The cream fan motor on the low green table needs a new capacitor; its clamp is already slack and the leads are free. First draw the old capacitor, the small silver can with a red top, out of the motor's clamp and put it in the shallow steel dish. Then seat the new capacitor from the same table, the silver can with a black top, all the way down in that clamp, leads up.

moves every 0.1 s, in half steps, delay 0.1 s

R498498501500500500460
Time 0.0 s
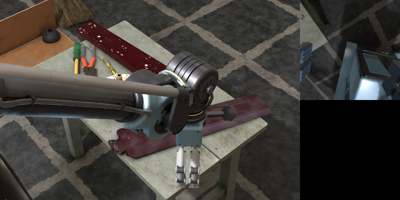C545 R514717419500600500490500401120

R494500510500498500460
R489502522500494500460
R480506544500488500460
R471512571500482500476
R463516591500478500500
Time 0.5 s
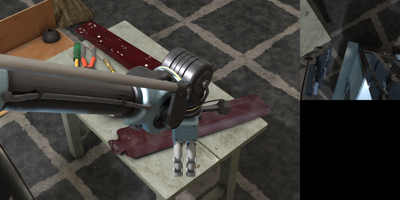C545 R512718426500600500496500400062

R460516602500476500500
R457518605500474500500
R456518608501472502500
R454520607503472501500
R456518608503474501500
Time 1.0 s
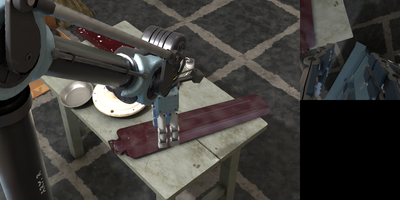C545 R501723452500600499518499402060

R456518608501474502500
R456520608501474502500
R456520608501474502500
R456520608501472502500
R456518608501472502500
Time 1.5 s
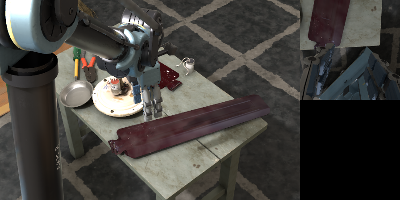C545 R491728476501600499538499408060

R456518608503474501500
R456520608503474501500
R456520608501474502500
R458520607501472502500
R458520607501472502500
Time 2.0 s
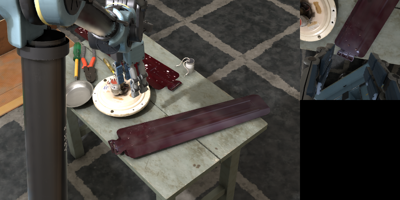C545 R479734506501600499561499421060

R458524607503474501500
R458528607503474501500
R459534600500474500500
R463538591500476500500
R471536571503480501500
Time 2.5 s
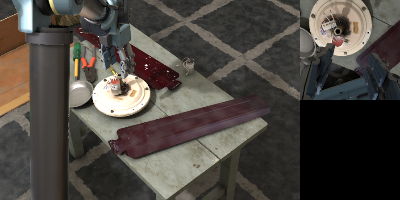C545 R468741532501600499578499437060

R481528546503486501500
R490518523
hold
R499500503
R500498500500498500500
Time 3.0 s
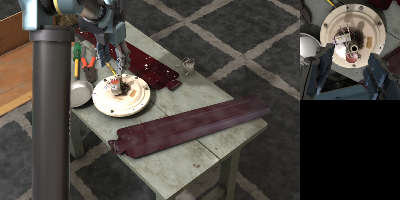C545 R465747541500600500583500444060

hold
R498500501500500500500
hold
R497504495
R497510486
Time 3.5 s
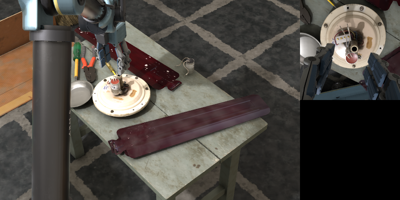C545 R465747541500600500583500444060

R497528481500498500500
R495550482
R496560488500498500500
R497556495
R499544498
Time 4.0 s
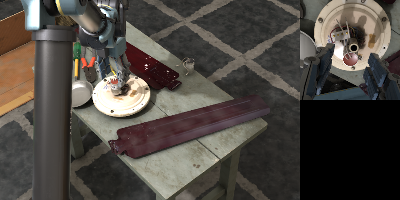C545 R464757537500600500584500446060

R500528500
R500512500
R498504501
R497500499500500500460
R497498499500500500460
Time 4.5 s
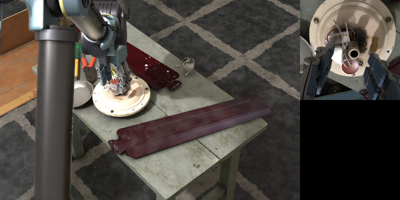C545 R464763537500600500584500446060

R500498500500500500460
R498498501500500500460
R498500501500500500474
hold
hold
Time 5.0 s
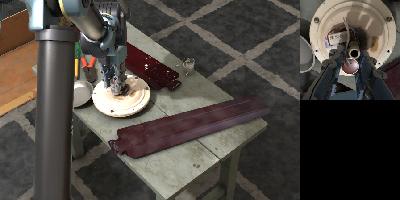C545 R464763537500600500584500446026

hold
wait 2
R500486500
R500470500
R497452499
R496442500
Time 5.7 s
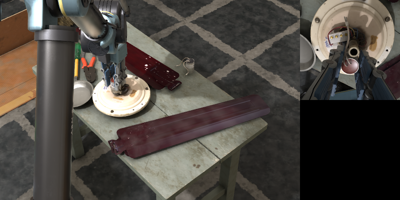C545 R465760537500600500584500446026

R485430501501500497500
R471432504
R439466509504500494500
R414508513505500488500
R402538514506500486500
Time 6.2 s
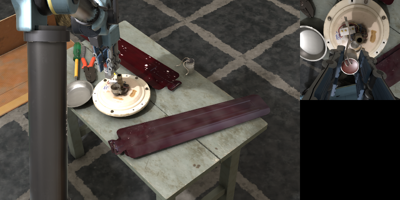C545 R458746538502600501584499445026

R402546514505500488500
R405552513505500488500
R410556513505498488500
R421562513505498488500
R438562511504500491500
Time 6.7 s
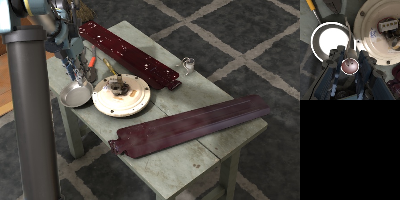C545 R434758541514599506583491445026

R464552509
R487536505
R499518503
R500504500
hold
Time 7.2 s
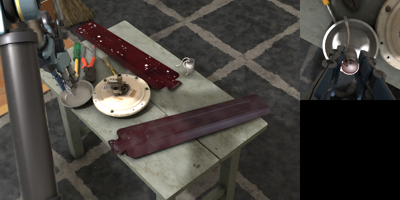C545 R426770543518598508583489445026

hold
hold
hold
R500510500
R503520501497500499500
R504526503
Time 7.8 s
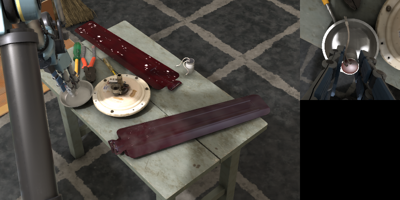C545 R426771543518598508583489445026

R504526503496500502500
R503520501
R501512502
hold
hold
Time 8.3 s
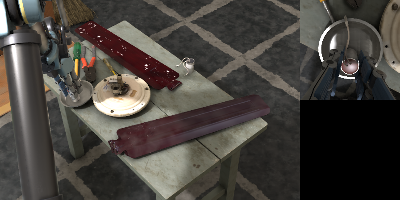C545 R427776543517598506583489446026

hold
R500500500500500500534
hold
hold
hold
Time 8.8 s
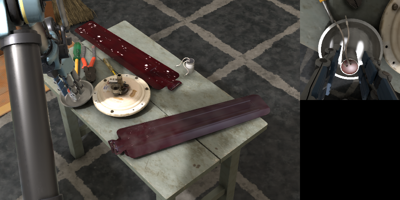C545 R427776543517598506583489446051

hold
hold
R495484498
R492466497
R489438497
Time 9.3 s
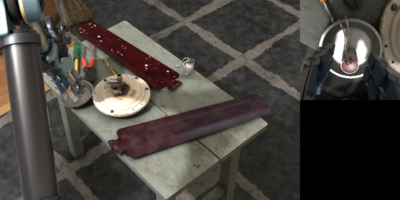C545 R427774543517598506583489446060

R492416497500502500500
R513404504500508500500
R541410515501512502500
R574438525502518504500
R597468531501522506500
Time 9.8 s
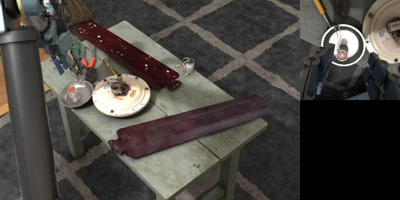C545 R431753544517598505580490441060

R609490536501524506500
R611496537502522504500
R610498538502522504500
R609498536500524504500
R609498536500524504500
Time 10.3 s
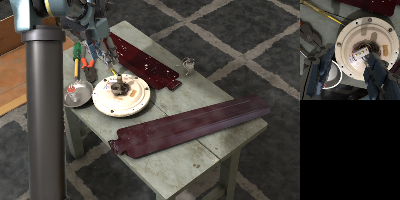C545 R459751554512599502566494425060

R609500536502522504500
R609498536502522504500
R609498536502522504500
R609498536502524504500
R609500536502524504500
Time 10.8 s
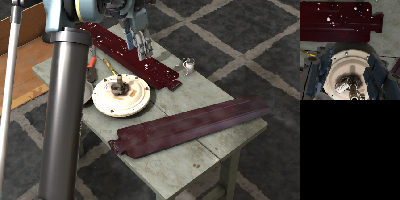C545 R487751564508600501550497413060

R607502537502522504500
R607506537502522504500
R607518537502522504500
R601532534502522504500
R583552530502522504500
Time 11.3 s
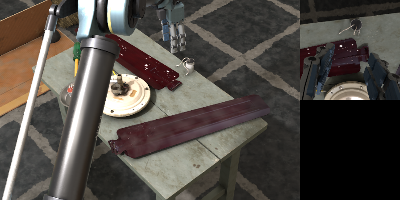C545 R515753573503600500531499405060

R561564523502520504500
R535560511501514502500
R513542504500510500500
R501520502
hold
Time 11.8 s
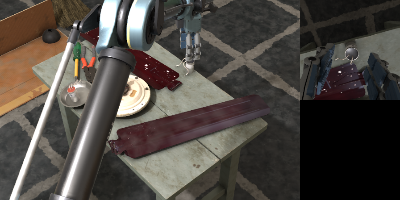C545 R527766577501600500518500402060

hold
hold
hold
R497498499
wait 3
R499506498500508500500
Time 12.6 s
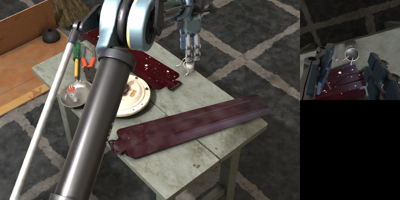C545 R527767577501600500518500402060

R501516497501516502500
R503528496501522502500
R503534496500524500500
R501538497500518500500
R500536500
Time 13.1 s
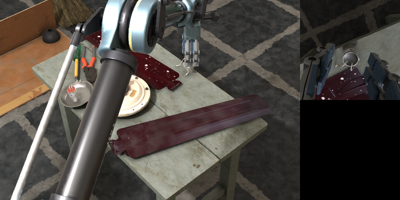C545 R527773577500600500502500400060

R500528500
R498516501
R497506499
hold
R500498500500500500460
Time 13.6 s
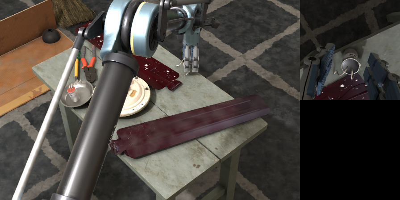C545 R527779576500600500500500400060

R500498500500500500460
R500498500500500500460
R497498499500500500467
hold
hold
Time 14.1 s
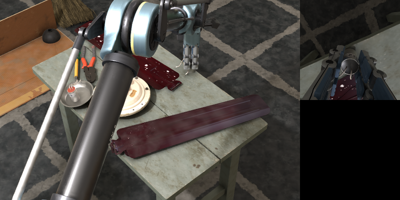C545 R527779576500600500500500400026

hold
R498484501
R498468501
R497442499499498498500
R493422495499494498500
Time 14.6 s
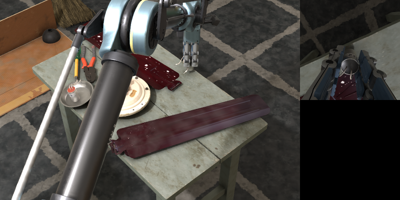C545 R527774576500600500500500400026

R477406487501484497500
R463406476503474496500
R443420464503468496500
R427440454503464496500
R414460447502464495500
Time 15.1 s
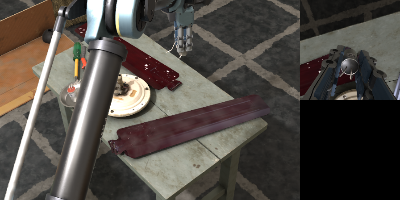C545 R519753571502600502520502402026

R412472442502464495500
R409478441502464495500
R411480440502462495500
R408482439500462496500
R408482439501464497500
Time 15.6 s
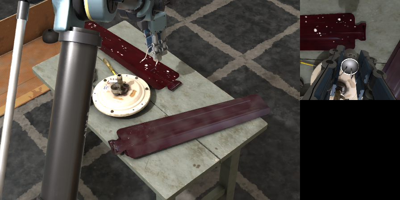C545 R496747555506600506551502414026

R407482442501464497500
R409482441501464497500
R409482441502462495500
R413486444502464495500
R423512454501470497500
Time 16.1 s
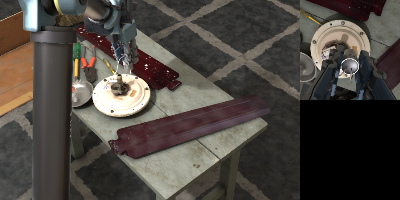C545 R473742540508599511576501436026

R439538468499478498500
R467552488
R490550503
R505540509
R505528506500500500500
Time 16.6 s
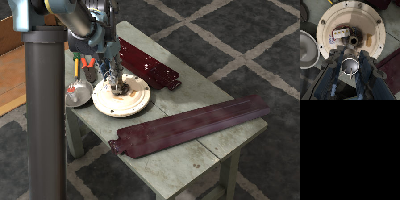C545 R463752535508599512584500446026

R502514504
hold
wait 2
R500500500
R501502502501500502500
R498506501
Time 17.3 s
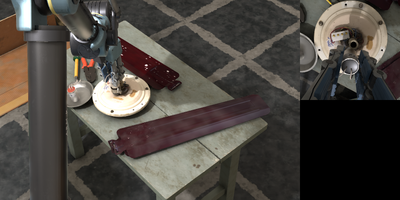C545 R464755535508599512584500446026

R497508499
R496510497
R497510499498500501500
R499508503495500503500
R502508504489500505500
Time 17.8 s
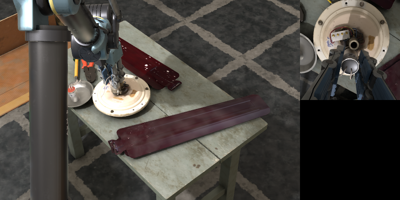C545 R463758535507599513584501446026

R503508505488500508500
R501508506488500508500
R503508505488500508500
R503510505491500505500
R501510502
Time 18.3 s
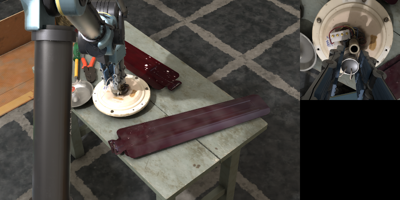C545 R464760536501600503584501446026

R498510501
R498510501
R498510501
R498508501
R498498501
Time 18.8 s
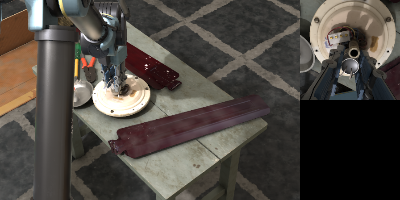C545 R464763537500600501584501446026

hold
hold
hold
hold
hold
R500498500500500500534
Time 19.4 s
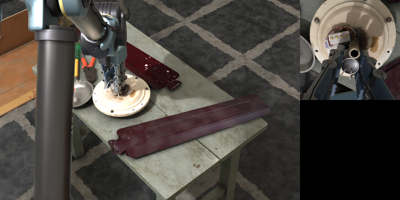C545 R464763537500600501584501446026

hold
hold
hold
hold
hold
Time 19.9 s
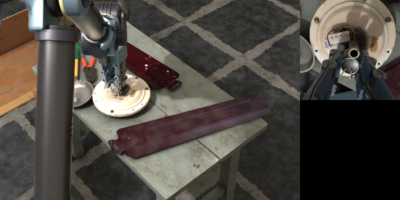C545 R465763537500600501584501446026

hold
hold
hold
R497492499
R497482499
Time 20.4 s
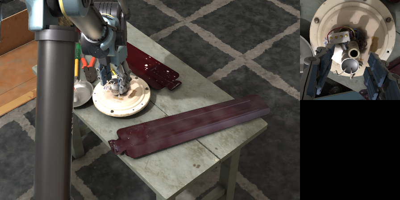C545 R465763537500600501584501446060

R500460500
R500438500
R499424498
R497420499
R498432501
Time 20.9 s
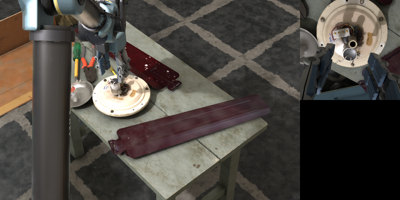C545 R465749537500600501584501446060

R498452501
R498476501
R499490498
hold
hold
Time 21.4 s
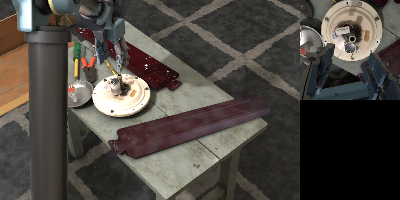C545 R465740537500600501584501446060

hold
hold
hold
hold
hold
